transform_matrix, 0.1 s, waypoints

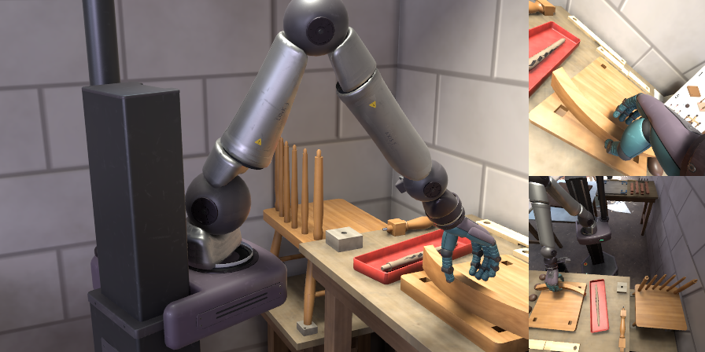R 464 -244 89, 0 0 -100, 95 -31 0, 44, tips 15 18 124, 21 76 125, 4 76 125, -13 77 122, -28 78 109. Base. Camera -525 -822 595, 62 74 -27, 76 -65 -1
matrix: 0.310 0.951 0.000 0.464 0.951 -0.310 -0.001 -0.244 -0.001 0.000 -1.000 0.089; gripper: 0.044; thumb: 0.015 0.018 0.124; index: 0.021 0.076 0.125; middle: 0.004 0.076 0.125; ring: -0.013 0.077 0.122; little: -0.028 0.078 0.109
base: 0.000 0.000 0.000

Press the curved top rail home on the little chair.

matrix: 0.310 0.951 0.005 0.464 0.951 -0.310 -0.005 -0.247 -0.004 0.006 -1.000 0.055; thumb: 0.015 0.017 0.124; little: -0.028 0.079 0.109
